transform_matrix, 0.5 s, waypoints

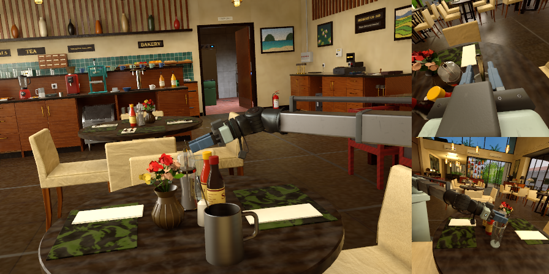R 83 -1067 172, 61 -72 -32, -76 -65 0, 34. Camera 1006 -337 415, -79 -58 -18, -58 81 -7
matrix: 0.211 -0.762 0.612 0.083 -0.245 -0.647 -0.722 -1.067 0.946 0.002 -0.324 0.172; gripper: 0.034

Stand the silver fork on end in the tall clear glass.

matrix: 0.212 -0.762 0.612 0.062 -0.245 -0.648 -0.721 -1.042 0.946 0.003 -0.324 0.227
